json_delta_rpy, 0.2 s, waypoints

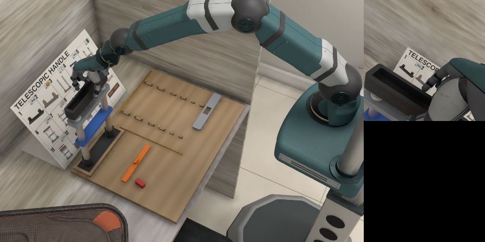R 710 328 341, -3 23 -97, 99 13 1, 32, tips 15 14 124, 15 80 126, 6 43 72. Base. Camera -82 989 1456, 34 -51 -79, -83 -56 1

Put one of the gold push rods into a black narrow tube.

{"arm": {"position": {"x": 0.0, "y": 0.0, "z": 0.1}, "grip": 0.33, "thumb": {"thumb_x": 0.1, "thumb_y": -0.4, "thumb_z": 0.0}, "index": {"index_x": 0.0, "index_y": -0.1, "index_z": 0.0}, "middle": {"middle_x": 0.0, "middle_y": 0.7, "middle_z": 2.3}}, "base": {"forward": -0.1, "left": 0.0, "turn_left": 0.0}}
